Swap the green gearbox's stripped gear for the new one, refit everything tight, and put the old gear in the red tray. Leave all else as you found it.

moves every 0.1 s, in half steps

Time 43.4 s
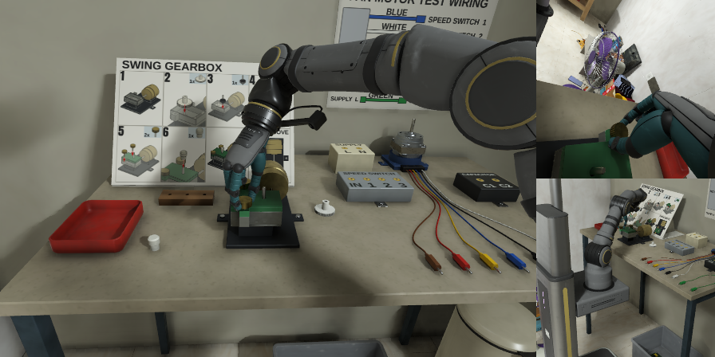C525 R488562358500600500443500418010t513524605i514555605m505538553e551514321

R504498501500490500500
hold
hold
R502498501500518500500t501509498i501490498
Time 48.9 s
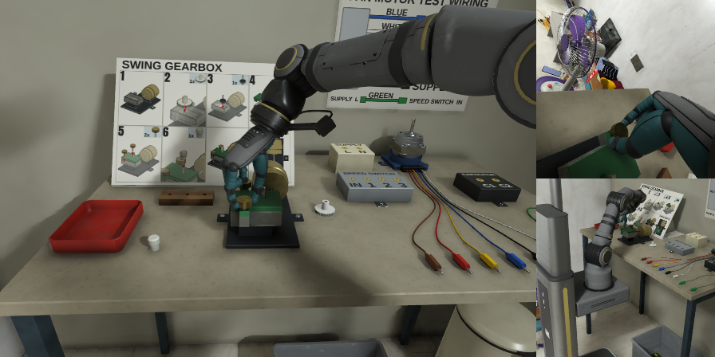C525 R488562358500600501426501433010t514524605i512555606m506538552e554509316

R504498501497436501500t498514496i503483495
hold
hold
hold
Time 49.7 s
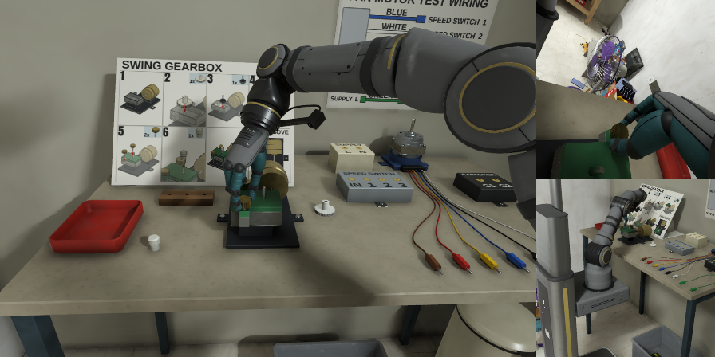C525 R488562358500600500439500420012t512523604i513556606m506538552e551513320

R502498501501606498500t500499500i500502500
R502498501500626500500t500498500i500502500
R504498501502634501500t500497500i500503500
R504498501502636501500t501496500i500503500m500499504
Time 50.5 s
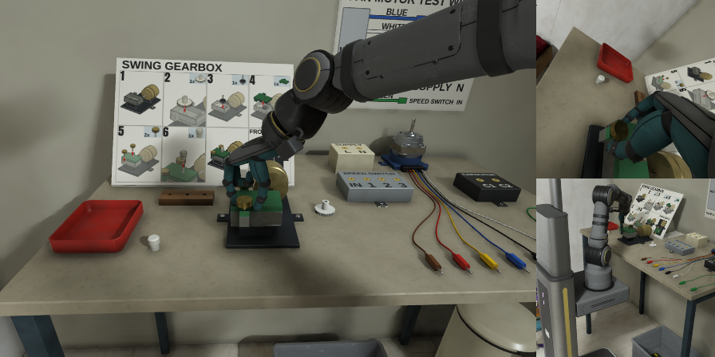C525 R489562358501600499411501546018t513518604i513560605m506537557e564496292

R498498499502596501500
R497496501502596501500m500500503
R499496502502604501500
R501496503503618499500
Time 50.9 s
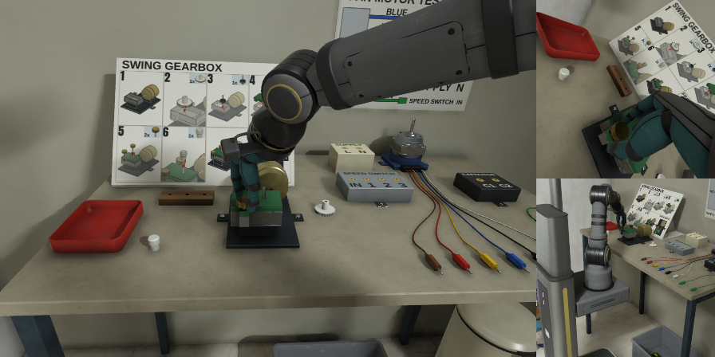C525 R489562358500600498460502592018t513518604i513560605m506537562e562496289

R501496503503628499500
R499498504504634498500e409534529
R501498503502636497500
R502498501502638497500
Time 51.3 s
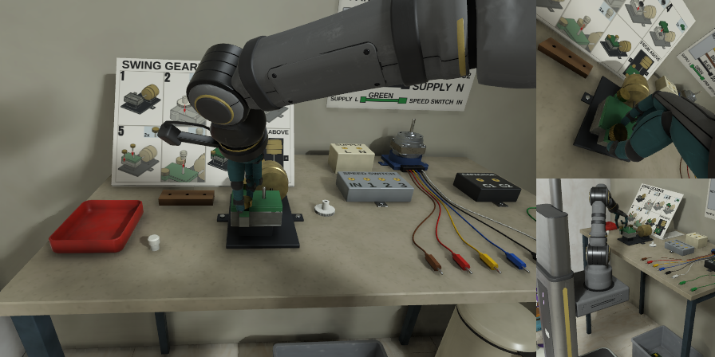C525 R489562358499600499538501593018t513518604i513560605m506537562e549501294

R501500498501616498500
R501500498501572498500
hold
hold
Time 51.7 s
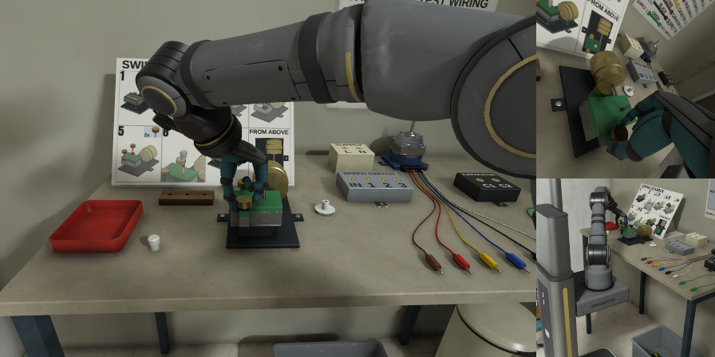C525 R489562358499600500579500561018t513518605i513560605m506537562e537509299

R503500499
hold
hold
Rt500505500i500496500
hold
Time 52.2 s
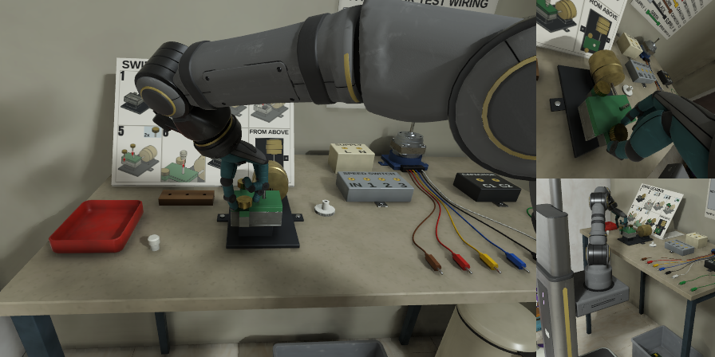C525 R489562358500600500579500561017t513519605i513560605m506537562e537509299

Rt500505500i500496500
Rt500499500i500496500
Rt500499500i500496500
Ri500496500
Rt500505499i500499499
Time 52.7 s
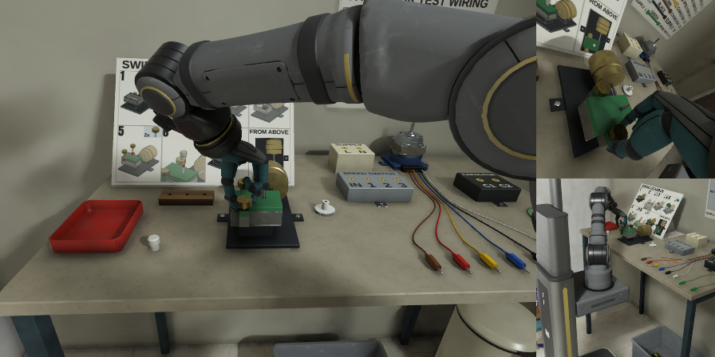C525 R489562358500600500579500561013t513520605i513555605m506537562e537509299

Rt501511498i501494498m500500498
Rt501515496i502490497m500500497
Rt501515496i502488497
R503498502500478500500m500500497
R502498504500434500500m500500497
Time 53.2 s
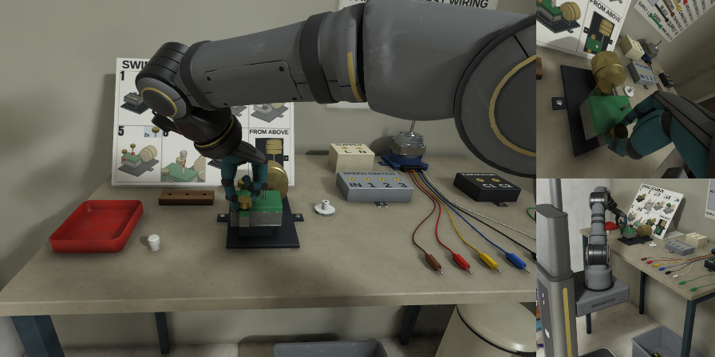C525 R489562358500600500575500567010t513522604i513554605m506537559e538508299

R502498504500390500500
R502498501500366500500m500500497
R502500501500360500500
R502500501500358500500
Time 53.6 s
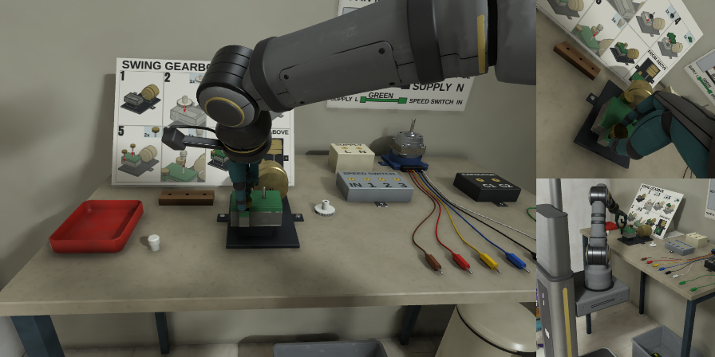C525 R489562358500600499505501600010t513522604i513554605m506537556e553499292

R503498499499364502500m500500498
R503498499501378503500
R502498501501392503500
R502500501502400501500t500512497i502487496m500501498
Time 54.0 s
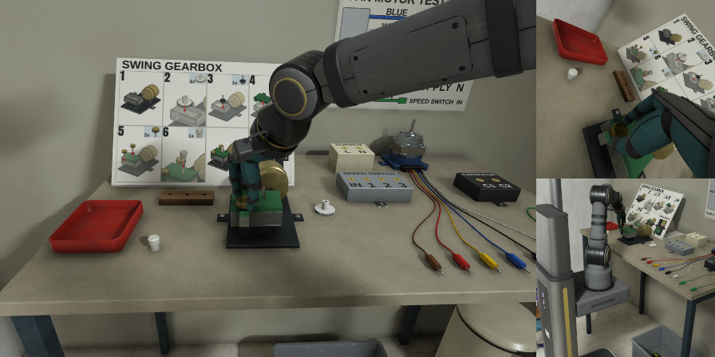C525 R489562358501600500436501577010t514524604i513555605m506537554e564495289

R502498501501402503500
R501498503501402503500
R501498503499392502500
R502498501499376502500
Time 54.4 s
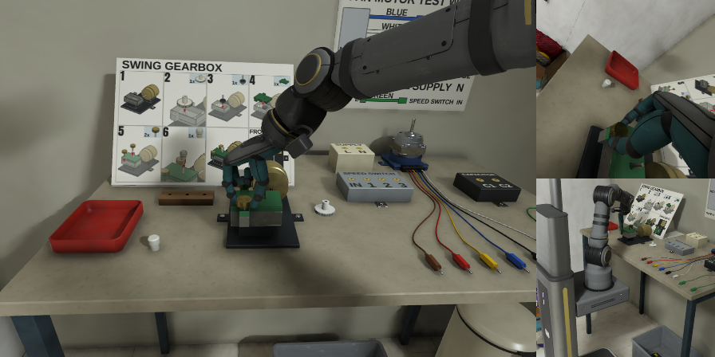C525 R489562358502600501403501525010t514524604i513556605m506538553e563496294

R502498501498364503500
R502498501498358503500
R502498501496356502500t500511497i502485496
R502498501497358501500
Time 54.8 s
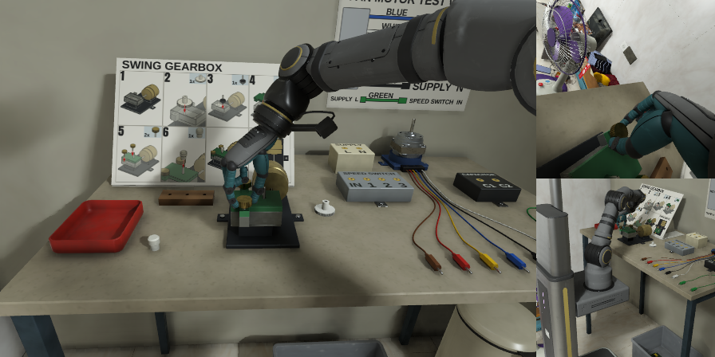C525 R488562358500600501419501442010t513523605i513555605m506538552e557505311

R504500501497388501500
R504500501499436502500
hold
hold
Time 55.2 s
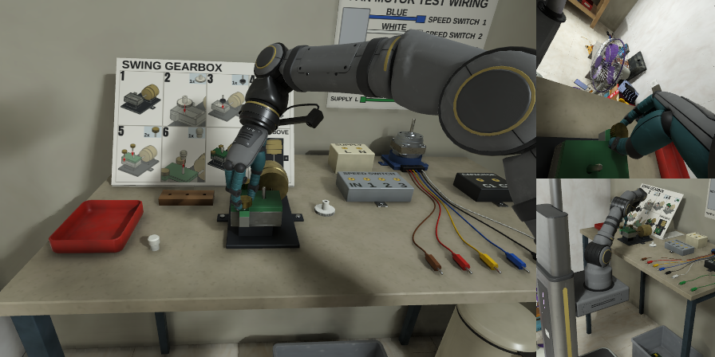C525 R488562358499600500447500415010t513524604i513555606m506538552e550515322

hold
R502498501498516499500t500508498i501490497
R502498501498538499500t500502499i500497499
R502498501500576500500t500499500i500501500
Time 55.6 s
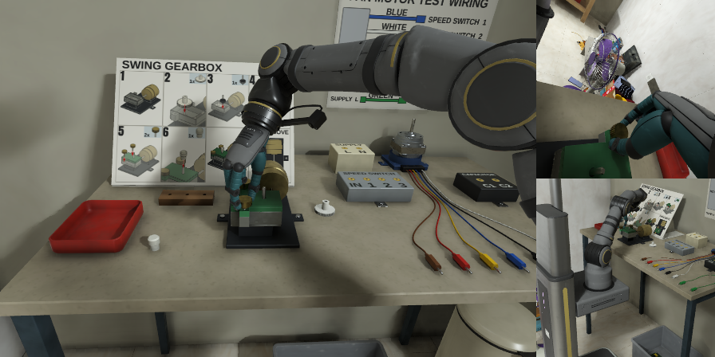C525 R488562358500600500436500423012t512523604i513556606m506538552e551513320

R502498501501608498500i500502500
R504498501500628500500t501498500
R504498501500634500500t501498500i500502500
R504498501500636500500t501496500i501504500
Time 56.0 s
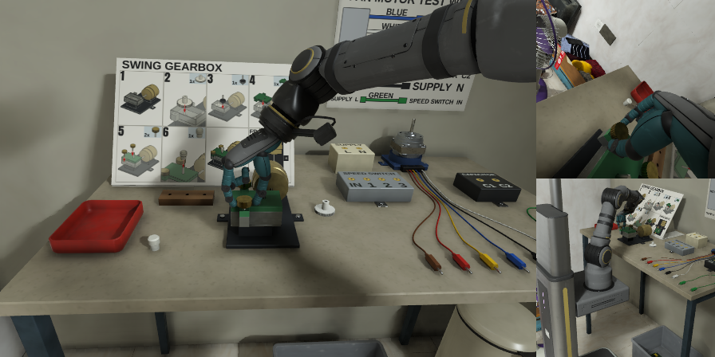C525 R489562358501600500402501479014t513521604i513558606m506538552e560501305

R503498502500634500500t500498500i500503500
R502498501502624501500i500502500m500500501
R500498500502610501500m500499505
R498498499502600501500i500499500m500498506
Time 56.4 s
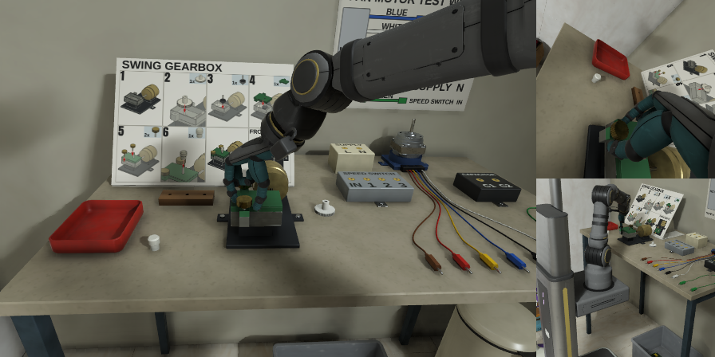C525 R489562358501600499419502559018t513519604i513561606m506537555e564496292

R498498499502598501500m500499506
R499496502502598501500m499500505
R501496503503604499500m499500504
R499496504503616499500
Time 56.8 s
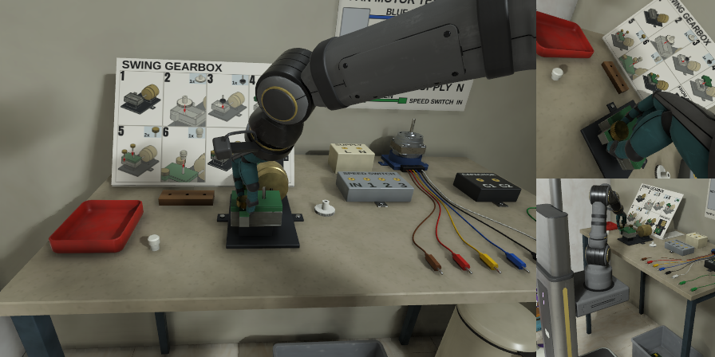C525 R489562358500600498468502595017t513519604i513560606m505536561e562496289

R499496504504628498500
R501498503504636498500e409534529
R502498501504638498500
R500498500502638497500
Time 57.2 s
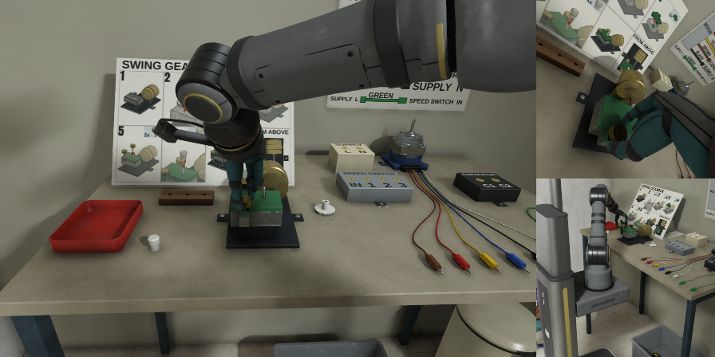C525 R489562358499600499548501588017t513519604i513560606m505536562e549501294

R501498498501616498500
R501500498501572498500
hold
hold
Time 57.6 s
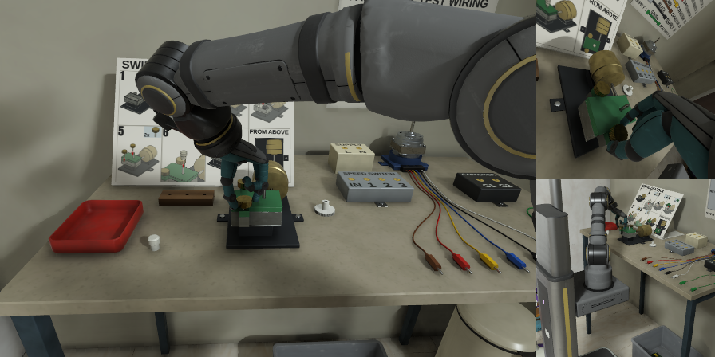C525 R489562358499600500580500561017t513519604i513560606m505536562e537509299

hold
Rt500502500i500497500
Rt500505500i500494500
Rt500505500
Rt499500500i500494500
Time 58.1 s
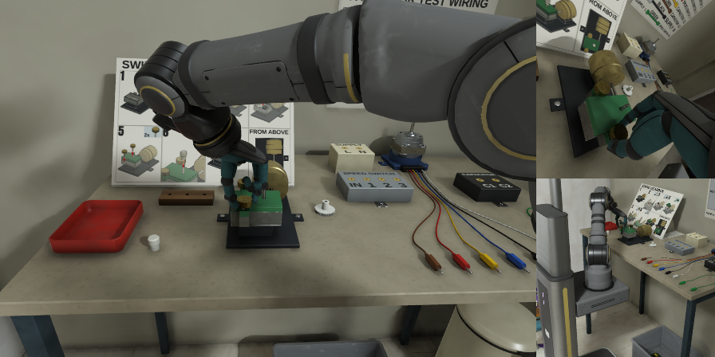C525 R489562358500600500579500561013t513521605i513556606m505536562e537509299

Rt500502499i500497499
Rt501507498i501492497m500500499
Rt501514497i501488496m500500497
Rt502515496i502487496
R502498501500496500500m500500497
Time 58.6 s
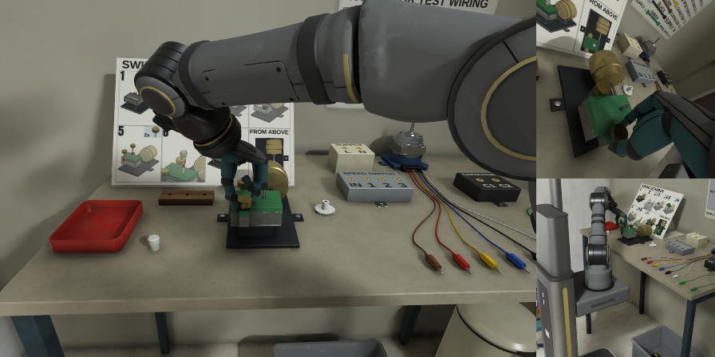C525 R489562358500600500579500561011t512522604i513554605m505536560e537509299

R502498501500462500500i502487496m500500497
R502496501500422500500
R503494502500390500500t501513497m500500497
R502494501500380500500
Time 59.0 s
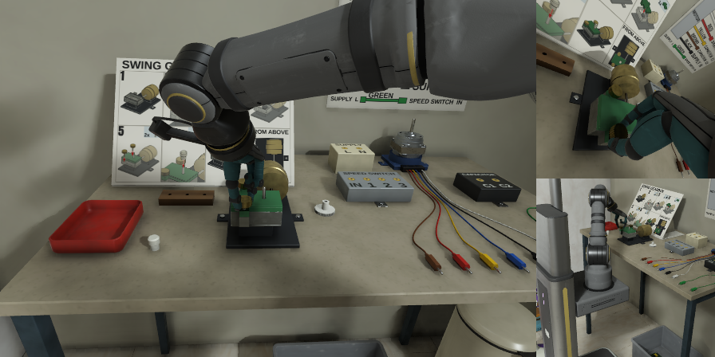C525 R489562358500600500542500591011t514522604i513554605m505536556e545503295

R502494501500376500500
R502494501499378502500t499514496m500500498
R502494501501396503500
R502494501501416503500
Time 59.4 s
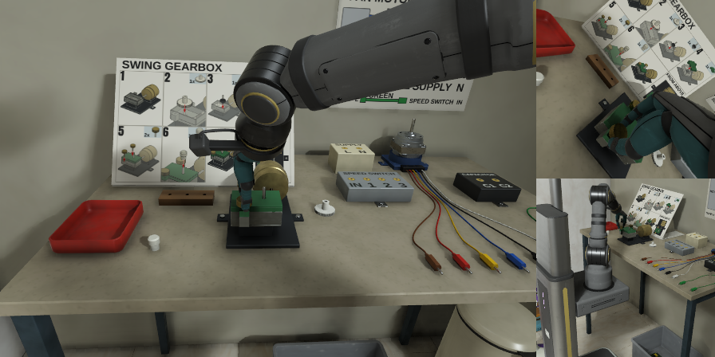C525 R489562358500600500474500597010t514522604i513554605m505536554e559496290

R503494499502430501500m500501499
R503494499500436500500
R503494499499436502500
R502494501499438502500
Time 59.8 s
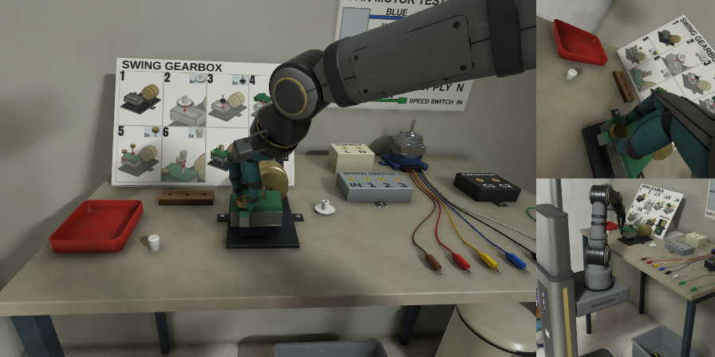C525 R489562358501600500438500578010t514523604i512555606m505537553e564495289

R502494501499438502500
R502496501499438502500
R502496501499436502500
R501498503499436502500
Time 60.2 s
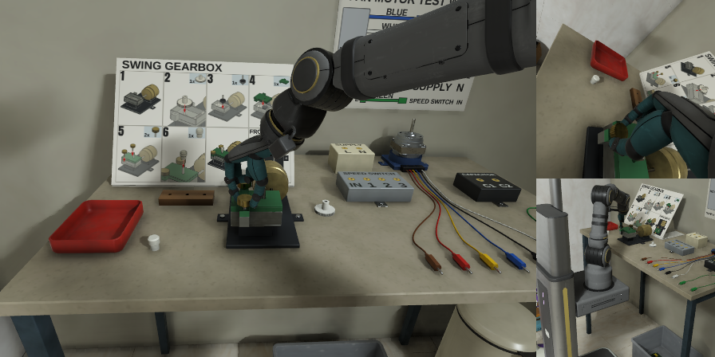C525 R489561358501600500415500553010t513523604i513555605m505537553e564496291

R501498503499436502500
R502498501499436502500
R502498501500436500500
R502498501500436500500
